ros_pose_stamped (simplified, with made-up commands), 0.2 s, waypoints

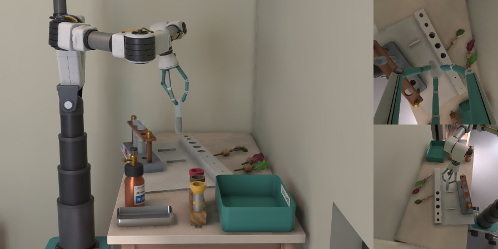R 454 -65 266, 23 10 -97, 69 -72 9, 29, tips 0 -21 199, 18 10 199, -18 10 199. Base. Camera 442 -2296 705, 2 97 -24, 100 -2 0
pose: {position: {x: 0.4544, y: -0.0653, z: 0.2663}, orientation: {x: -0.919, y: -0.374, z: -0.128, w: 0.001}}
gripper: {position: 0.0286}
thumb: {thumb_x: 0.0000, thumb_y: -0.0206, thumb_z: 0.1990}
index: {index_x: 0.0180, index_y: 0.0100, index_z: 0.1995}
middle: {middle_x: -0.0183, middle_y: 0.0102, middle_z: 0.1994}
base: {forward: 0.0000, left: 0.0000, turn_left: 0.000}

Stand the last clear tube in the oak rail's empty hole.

pose: {position: {x: 0.4034, y: -0.1020, z: 0.2856}, orientation: {x: -0.922, y: -0.370, z: -0.109, w: 0.002}}
gripper: {position: 0.0141}
thumb: {thumb_x: 0.0000, thumb_y: -0.0106, thumb_z: 0.1963}
index: {index_x: 0.0035, index_y: 0.0019, index_z: 0.1947}
middle: {middle_x: -0.0037, middle_y: 0.0021, middle_z: 0.1946}
